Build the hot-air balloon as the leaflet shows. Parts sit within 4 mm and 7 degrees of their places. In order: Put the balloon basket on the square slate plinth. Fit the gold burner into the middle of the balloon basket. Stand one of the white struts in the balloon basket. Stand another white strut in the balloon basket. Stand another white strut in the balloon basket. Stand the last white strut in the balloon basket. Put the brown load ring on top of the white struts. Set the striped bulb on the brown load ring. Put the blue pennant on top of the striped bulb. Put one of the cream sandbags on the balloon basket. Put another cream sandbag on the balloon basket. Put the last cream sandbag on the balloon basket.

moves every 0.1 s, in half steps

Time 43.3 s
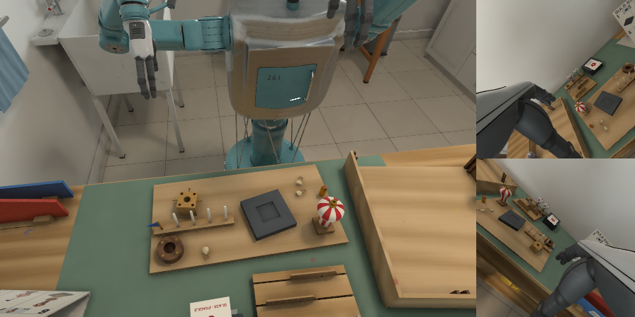C549 R444602405500600500511500401096t515488623i521606624m504606625e401602465 L547560385500600500489500599096t515512623i521394624m504394625e606545433

hold
B501496501
B503485503
B506471505
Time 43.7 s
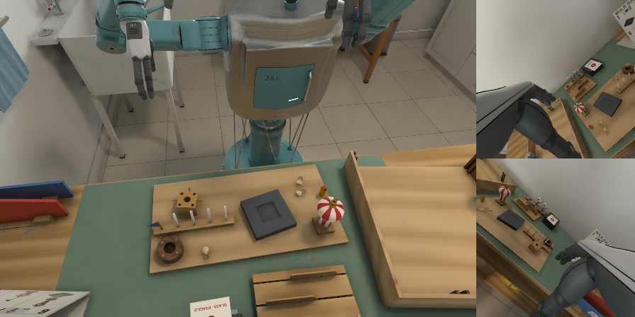C549 R441602403499600500512500401096t515488623i521606624m504606625e399602464 L545560384500600500488500599096t515512623i521394624m504394625e604545432

B509458507
B512448509
B513444510
B512445510
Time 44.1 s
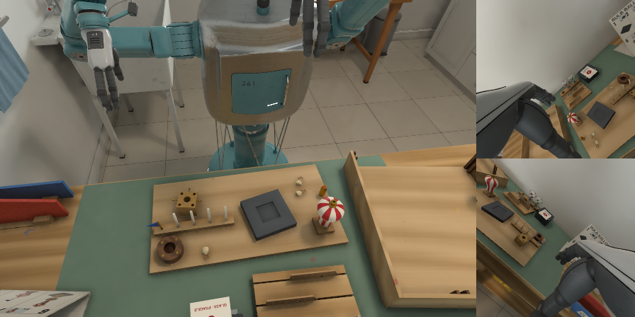C549 R421603392500600500515500401096t515488623i521606624m504606625e379602453 L525560376500600500485500599096t515512623i521394624m504394625e585545427

B511449510
B509458508
B507470506
B503484503
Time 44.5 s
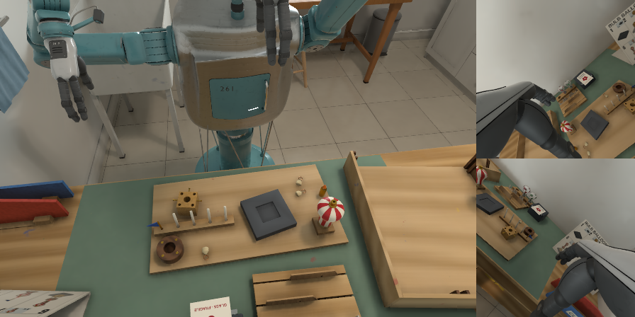C549 R407603384500600500517500401096t515488623i521606624m504606625e362602443 L511560370500600500483500599096t515512623i521394624m504394625e568545422

hold
hold
hold
hold
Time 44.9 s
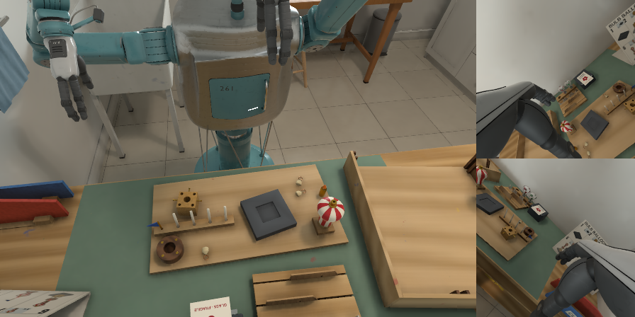C549 R407602385500600500517500401096t515488623i521606624m504606625e361602443 L512560371500600500483500599096t515512623i521394624m504394625e567545422

hold
hold
hold
hold
L500486500
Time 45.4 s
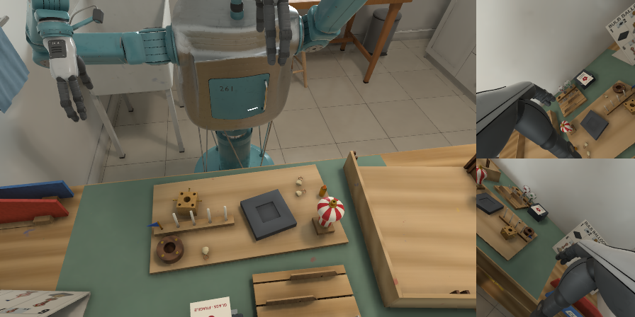C549 R407602384500600500517500401096t515488623i521606624m504606625e361602443 L512560371500600500483500599096t515512623i521394624m504394625e567545421

L500474500
L500470500
L500472500
L500478500
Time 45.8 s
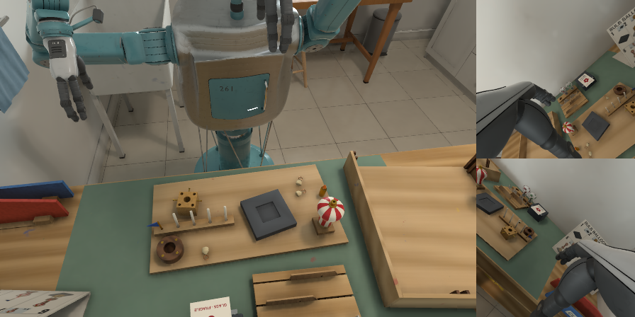C549 R407602384500600500517500401096t515488623i521606624m504606625e361602443 L512553371500600500483500599096t515512623i521394624m504394625e564543423

L500486500
hold
hold
hold
L498500500500504500500
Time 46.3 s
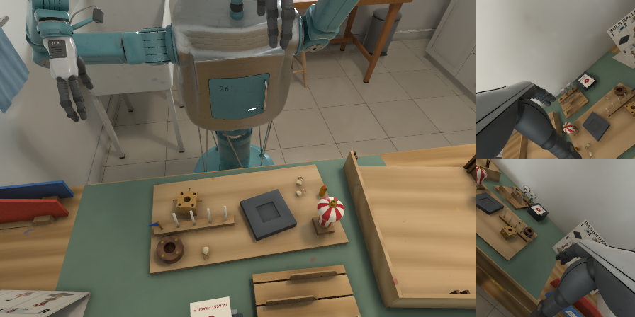C549 R407602384500600500517500401096t515488623i521606624m504606625e361602443 L511552371500600500483500599096t515512623i521394624m504394625e563543423

L498504498502516502500
L496510499502540502500
L496512499499564504500
L496506501491580507500
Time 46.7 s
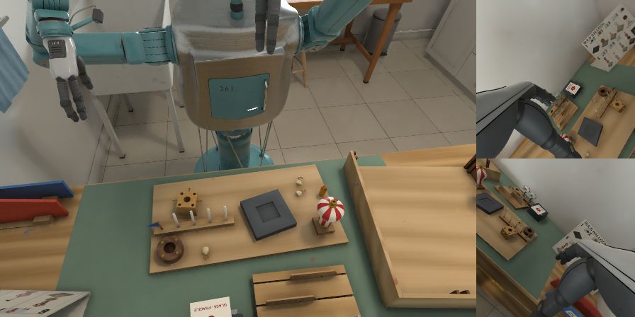C549 R407602384500600500517500401096t515488623i521606624m504606625e361602443 L510554371498600500518501598096t515512623i521394624m504394625e569546420

L502500502483582510500
L506494503477574511500
L511490505477558509500
L509492505483538506500
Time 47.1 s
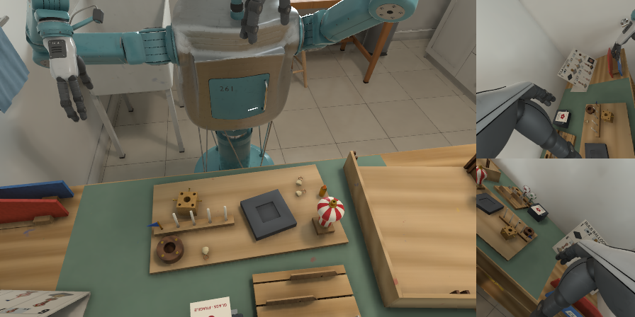C549 R407602384500600500517500401096t515488623i521606624m504606625e361602443 L511553371489598487562517577096t515512623i521394624m504394625e582556415

L504496501490518503500
hold
hold
L500500500
Rm500497500
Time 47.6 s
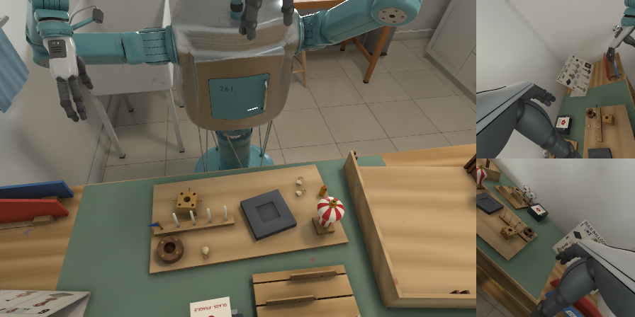C549 R407602384500600500517500401096t515488623i521606624m504606625e361602443 L512552371487598485565520573096t515512623i521394624m504394625e585558415

Ri498500500m500480498
Ri496500500m500453483
Ri495500500m502445459
Rm502461454
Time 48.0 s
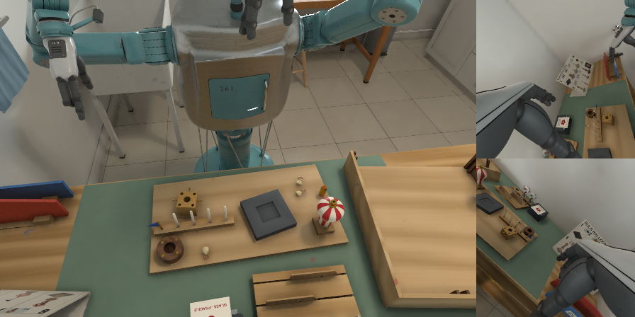C549 R407602384500600500517500401075t515488623i517605624m505551596e361602443 L512552371487598485565520573096t515512623i521394624m504394625e585558415

Ri498500500m502485468
hold
Rm500500496
Rt500501500i500499500
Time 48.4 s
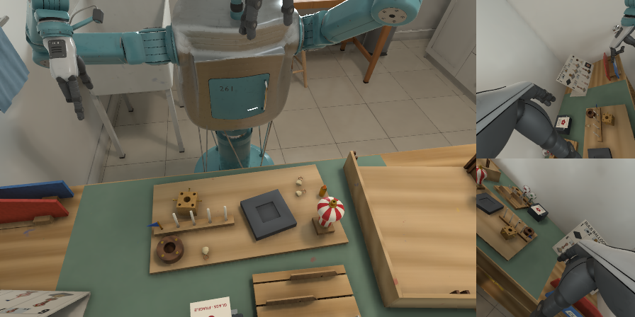C549 R407602384500600500517500401072t515488623i516605624m506544575e361602443 L512552371487598485565520573096t515512623i521394624m504394625e585558415

R503498494500494500500t500506501i500493501 L508506499500502500500
R510496485500486500500t500511501i500489501 L522516495500504502500
R520512469500478500500t500515501i500486501 L537542493500508502500
R529536456500470500500t500513500i500488500 L551572491498510502500e569558503
